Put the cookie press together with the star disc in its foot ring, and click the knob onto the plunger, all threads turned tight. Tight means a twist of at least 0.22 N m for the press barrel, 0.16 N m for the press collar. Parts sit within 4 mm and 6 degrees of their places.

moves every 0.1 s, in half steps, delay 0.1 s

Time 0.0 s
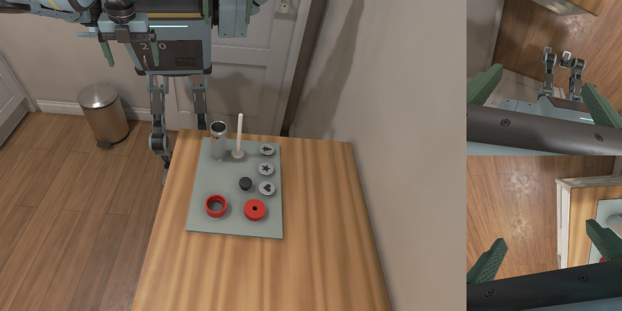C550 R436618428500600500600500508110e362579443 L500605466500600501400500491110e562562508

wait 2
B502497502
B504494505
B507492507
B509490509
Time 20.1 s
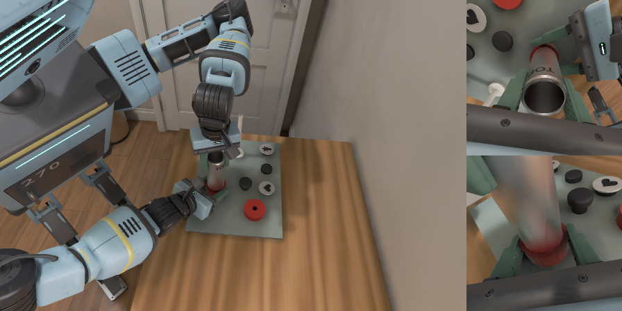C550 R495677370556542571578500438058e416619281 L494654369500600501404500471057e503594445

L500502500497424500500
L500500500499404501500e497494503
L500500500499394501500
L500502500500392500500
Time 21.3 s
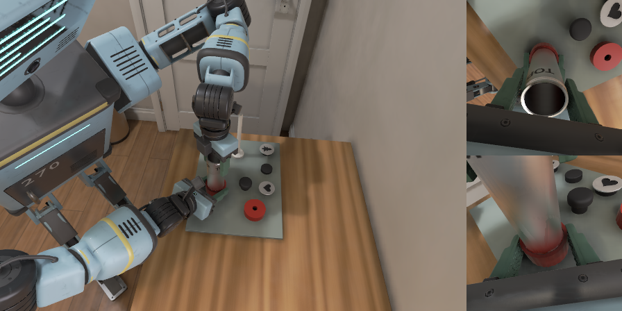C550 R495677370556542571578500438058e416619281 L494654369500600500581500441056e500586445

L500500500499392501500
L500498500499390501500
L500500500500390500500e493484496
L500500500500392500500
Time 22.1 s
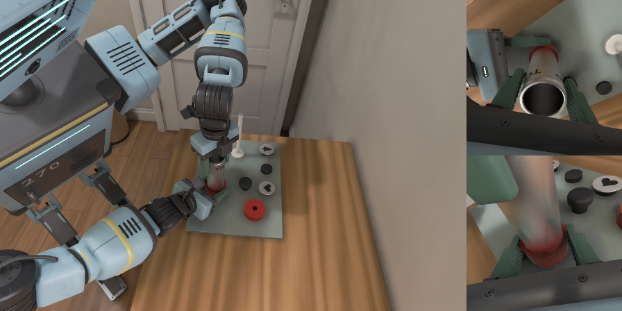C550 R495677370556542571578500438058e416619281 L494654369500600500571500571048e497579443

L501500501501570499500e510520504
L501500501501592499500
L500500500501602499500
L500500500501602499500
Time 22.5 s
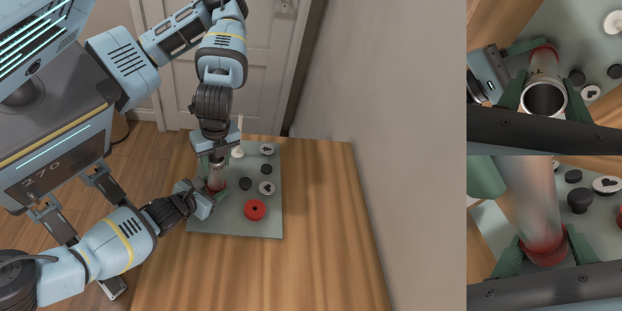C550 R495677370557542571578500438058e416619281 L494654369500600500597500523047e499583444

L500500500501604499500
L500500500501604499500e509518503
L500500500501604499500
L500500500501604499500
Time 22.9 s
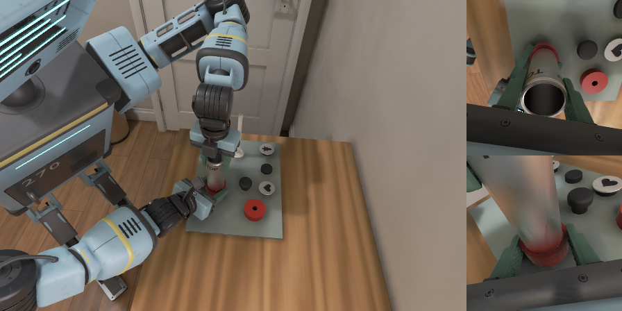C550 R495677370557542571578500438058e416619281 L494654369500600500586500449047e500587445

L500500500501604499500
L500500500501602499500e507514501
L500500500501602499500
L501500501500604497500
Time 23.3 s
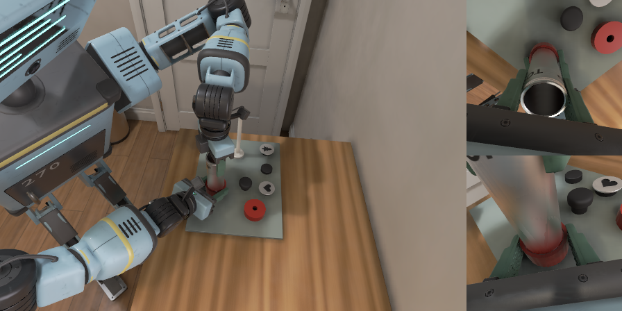C550 R495677370557542571578500438058e416619281 L494655369499600500526500404047e501590445

L500500500500604497500e506514500
L500500500500604497500
L500500500500604497500
L500500500500604497500
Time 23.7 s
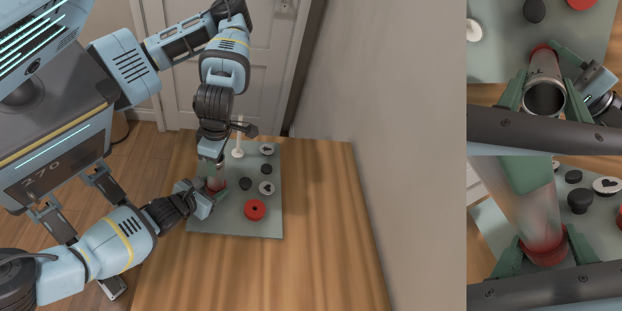C550 R495677370557542571578499438058e416618281 L494655369499600500451500413047e502592445

L500500500500604497500e506516500
L500502500500602497500
L501500501500588497500
L501500501500568497500
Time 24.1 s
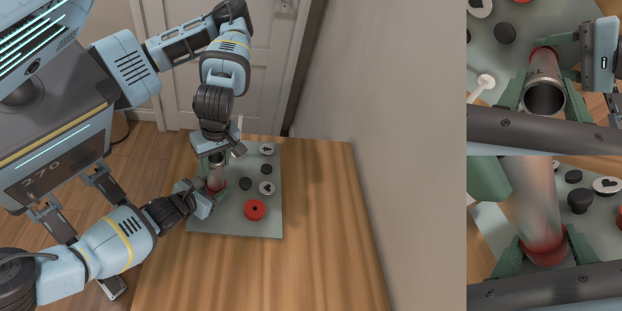C550 R495677370557543571578499438058e416618281 L494655369500600500405500470047e503594445

L501500501500540497500
hold
hold
L500500500499474499510
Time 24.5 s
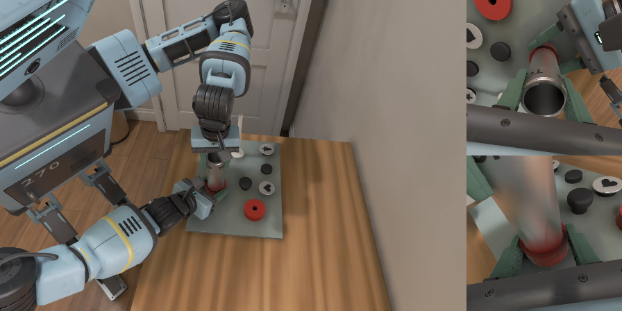C550 R495677370557543571578499438058e416618282 L494655369500600500400500494047e503595445

L500500500499444499509
L500500500500418500500e499496501
L500500500500402500500
L500502500500396500500
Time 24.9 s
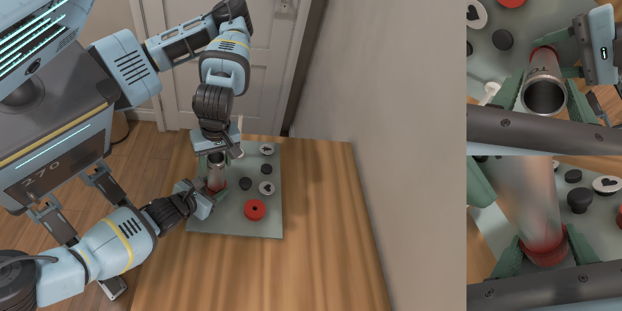C550 R495677370557542571578500438058e416619281 L494655369500600500413500451056e503593445

L500500500500394500500e497490500
L500500500499394501500
L500500500499394501500
L500500500500394500500
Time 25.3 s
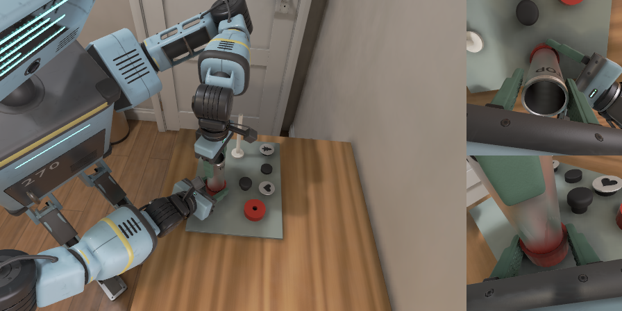C550 R495677370556542571578500438058e416619281 L494655369500600500474500404056e502591445

L500500500500394500500e496490499
L501500501499394501500
L501500501499394501500
L500498500499394499500e496488499
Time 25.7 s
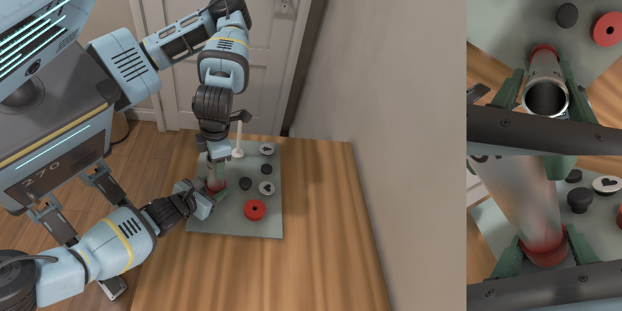C550 R495677370556542571578500438058e416619281 L494655370500600500550500414056e501588445

L500500500500394500500
L500500500499394501500
L500500500499394501500
L500500500500394500500e493484496
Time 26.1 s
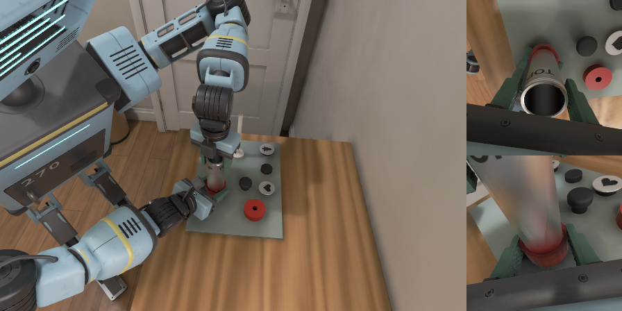C550 R495677370556542571578500438058e416619281 L494655369500600500597500475056e499585444

L500500500500394500500
L500500500499394501500
L500500500497398500500e491484497
L500500500500414500500
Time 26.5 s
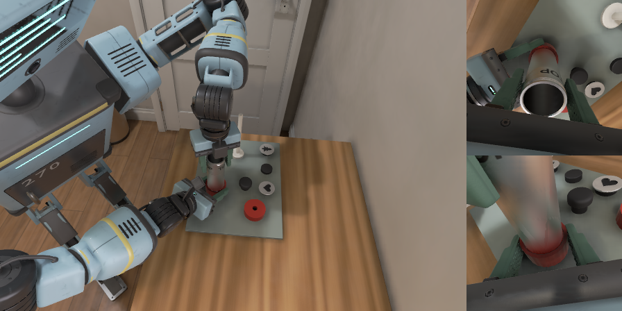C550 R495677370556542571578500438058e416619281 L494655369500600500586500551056e498581444

L500500500500440500486
L500500500500490500500
L500500500500542500500
L501500501501578499500
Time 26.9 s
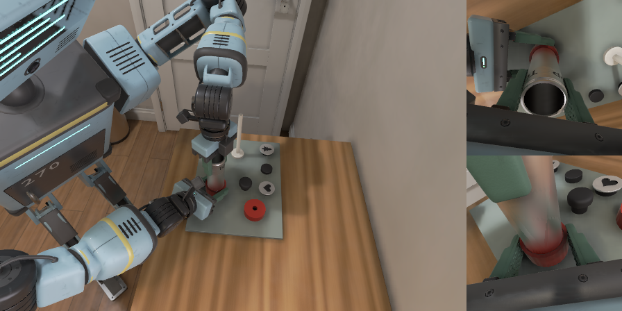C550 R495677370556542571578500438058e416619281 L494655369500600500570500572047e497580443

L500500500501598499500e511522503
L500500500501606499500
L500500500501608499500
L501500501501608499500
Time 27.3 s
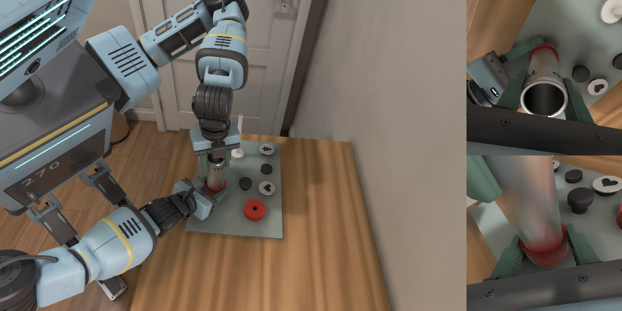C550 R495677370556542571578500438057e416619281 L494655369500600499600500508047e499584444

L501500501503608497500e508518500
L500500500503608497500
L500500500503608497500
L500500500501608499500
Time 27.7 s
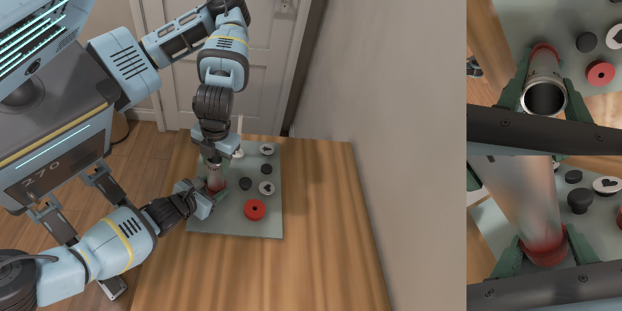C550 R495677370557542571578500438057e416619281 L494655369500600500575500434047e501588445

L500500500501608499500e507516501
L501500501500608497500
L500500500500608497500
L500500500500608497500
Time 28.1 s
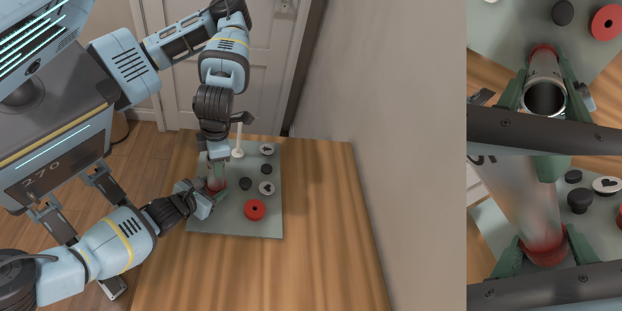C550 R495677370557542571578500438057e416618281 L494655369500600500504500400047e502591445

L500502500501608499500e506514500
L500500500501606499500
L500500500501604499500
L499500501500596497500
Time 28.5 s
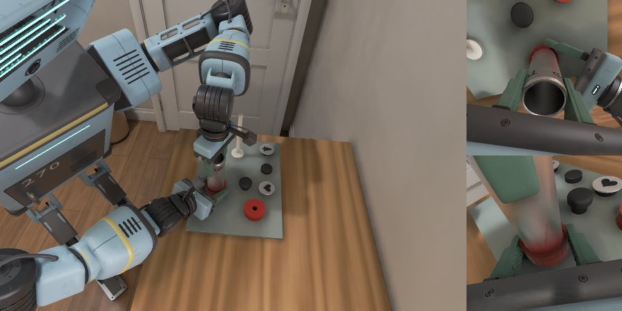C550 R495677369557542570578500437058e416617282 L494655369500600500432500427047e503593445

L499500501501584499500e504510501
L500502500500564500500
L500502500500546500500
L499502501500532500500
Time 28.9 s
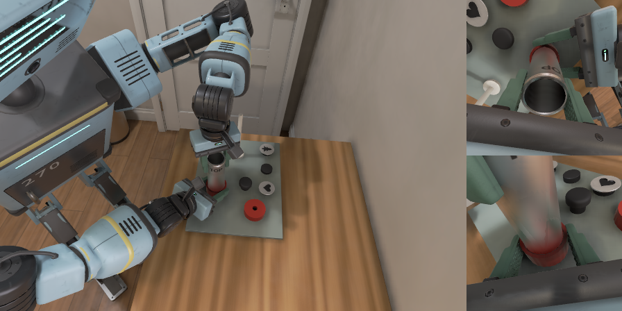C550 R496677369558543570577500436057e417616282 L494655369500600500404500471048e503594445

L499502499500520500500
L499502499500512500500
hold
hold
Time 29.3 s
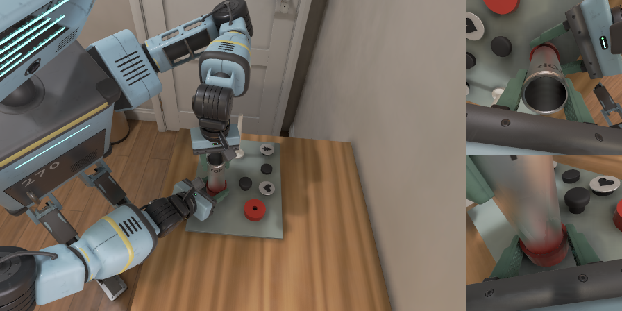C550 R496677369557542570577500437057e416617282 L494655370501600500401501484048e503595445

L500500500500500500500
hold
hold
hold
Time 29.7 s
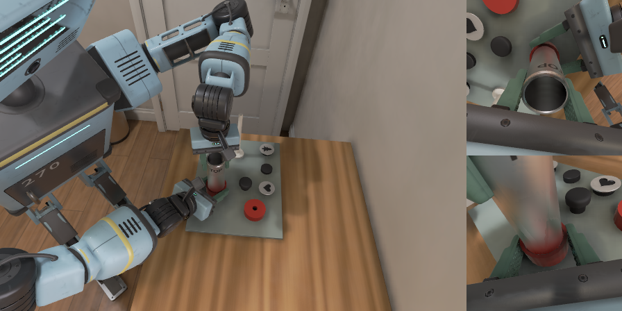C550 R495677369557542570578500437057e416618281 L494655370500600500401500483048e503595445

L501500499500500500515
hold
hold
hold
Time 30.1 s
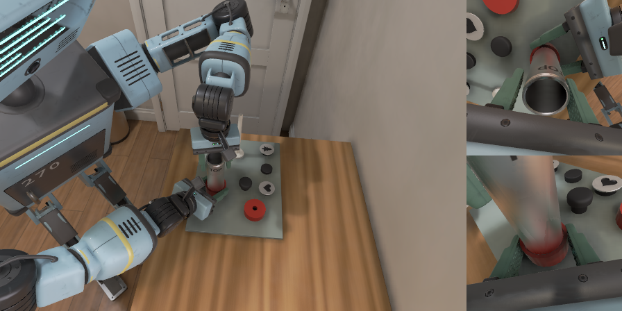C550 R495677370556543571578500438057e416619281 L494655369500600500401500483063e503594445

R500500500
L500484500500490500500
L500462500500476500500
L500432500500458500500
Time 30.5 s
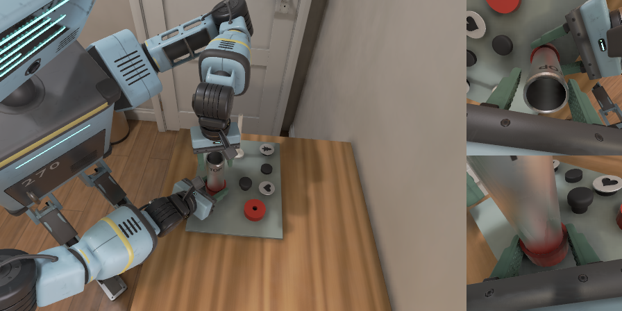C550 R495677370556543571578500438057e416619281 L494651369500600500403500475063e503593445

L499412501500442500500
L506414517499434501500
L519432538499432501473e482490536
L534458566501432501500e484516557
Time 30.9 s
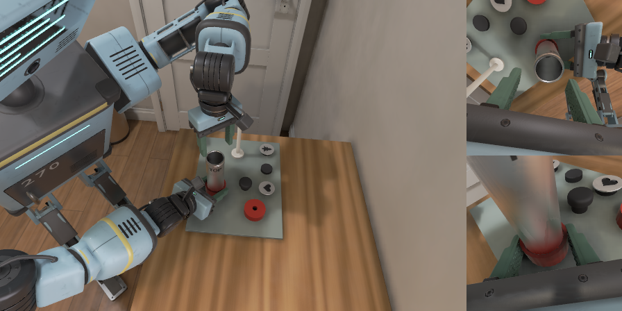C550 R495677370556543571578500438057e416619281 L496634373500600500425500434060e499587450

L543478588501432501500
L547488598500430500500
L546490597500432500500
L540498585500442500500
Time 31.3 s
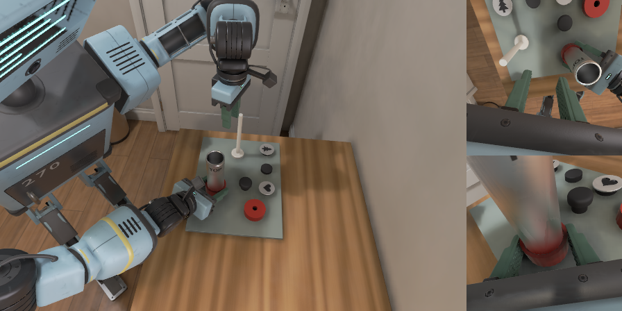C550 R495677370556543571578500438057e416618281 L505630393500600500467499406036e494595466

L534508569500452500500
L521518542503470500500
L509524517503488500500
L501518501
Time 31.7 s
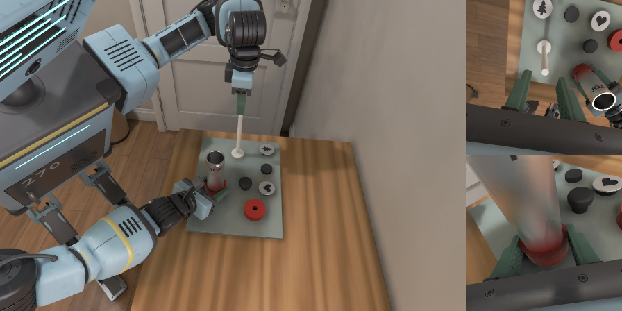C550 R495677370556543571578500438057e416618281 L510634403499600500490500400036e492603473

hold
hold
L500518497499502499500
L501536496
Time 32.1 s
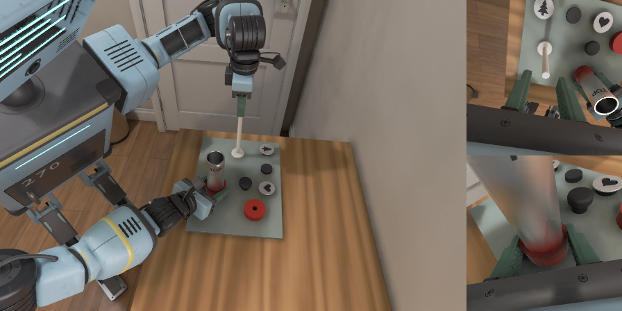C550 R495677370556543571578500438057e416619281 L510636402500600500490500401036e492604473

L500548497500502500500
L500550500
L500542500
L500528500499500499472
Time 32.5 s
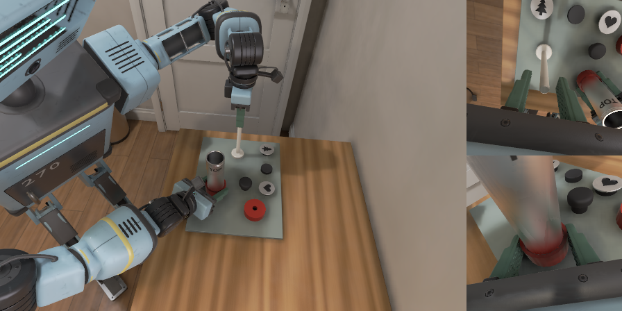C550 R495677370556543571578500438057e416618281 L510646402500600500489500401036e491608474

L501514499
L500504500
hold
L500496500
